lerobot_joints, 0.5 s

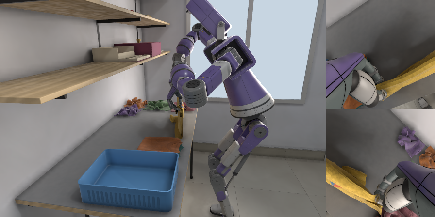R joints -12 129 16 134 88 -46 60, 340 -235 209, -47 -4 -88, 88 8 -47, 0, tips 17 48 121, 23 59 126, 3 53 124, -12 50 122. L joints 76 56 -59 142 67 -104 82, 307 151 198, -47 -4 -88, -88 -8 47, 0, tips 16 -42 122, 20 -57 125, 4 -56 124, -13 -53 122. Torso joints 453. Base. Camera 227 1278 569, 15 -94 -32, -99 -14 -3
{"right_j1.pos": -11.7, "right_j2.pos": 129.5, "right_j3.pos": 15.9, "right_j4.pos": 133.7, "right_j5.pos": 88.4, "right_j6.pos": -45.5, "right_j7.pos": 60.1, "right_grip.pos": 0, "right_thumb_x.pos": 17.3, "right_thumb_y.pos": 47.9, "right_thumb_z.pos": 121.3, "right_index_x.pos": 22.5, "right_index_y.pos": 58.5, "right_index_z.pos": 126.2, "right_middle_x.pos": 3.0, "right_middle_y.pos": 53.5, "right_middle_z.pos": 124.4, "right_ring_x.pos": -12.4, "right_ring_y.pos": 50.5, "right_ring_z.pos": 121.7, "left_j1.pos": 76.1, "left_j2.pos": 55.6, "left_j3.pos": -58.9, "left_j4.pos": 142.1, "left_j5.pos": 67.1, "left_j6.pos": -103.8, "left_j7.pos": 81.7, "left_grip.pos": 0, "left_thumb_x.pos": 15.8, "left_thumb_y.pos": -41.6, "left_thumb_z.pos": 122.1, "left_index_x.pos": 20.5, "left_index_y.pos": -56.8, "left_index_z.pos": 124.6, "left_middle_x.pos": 4.1, "left_middle_y.pos": -56.4, "left_middle_z.pos": 123.8, "left_ring_x.pos": -12.7, "left_ring_y.pos": -53.4, "left_ring_z.pos": 121.7, "t1.pos": 452.8, "forward.pos": 0.0, "left.pos": 0.0, "turn_left.pos": 0.0}

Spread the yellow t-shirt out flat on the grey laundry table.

{"right_j1.pos": -11.1, "right_j2.pos": 128.4, "right_j3.pos": 13.6, "right_j4.pos": 137.2, "right_j5.pos": 84.4, "right_j6.pos": -45.8, "right_j7.pos": 63.4, "right_grip.pos": 0, "right_thumb_x.pos": 20.7, "right_thumb_y.pos": 76.9, "right_thumb_z.pos": 103.1, "right_index_x.pos": 19.5, "right_index_y.pos": 32.9, "right_index_z.pos": 114.1, "right_middle_x.pos": 4.3, "right_middle_y.pos": 43.8, "right_middle_z.pos": 119.4, "right_ring_x.pos": -12.4, "right_ring_y.pos": 50.4, "right_ring_z.pos": 121.7, "left_j1.pos": 74.4, "left_j2.pos": 55.6, "left_j3.pos": -59.6, "left_j4.pos": 141.4, "left_j5.pos": 67.5, "left_j6.pos": -103.1, "left_j7.pos": 81.6, "left_grip.pos": 0, "left_thumb_x.pos": 16.2, "left_thumb_y.pos": -51.9, "left_thumb_z.pos": 117.9, "left_index_x.pos": 20.6, "left_index_y.pos": -49.8, "left_index_z.pos": 122.4, "left_middle_x.pos": 4.2, "left_middle_y.pos": -54.4, "left_middle_z.pos": 123.0, "left_ring_x.pos": -12.7, "left_ring_y.pos": -53.4, "left_ring_z.pos": 121.7, "t1.pos": 452.8, "forward.pos": -0.1, "left.pos": 0.1, "turn_left.pos": 0.0}
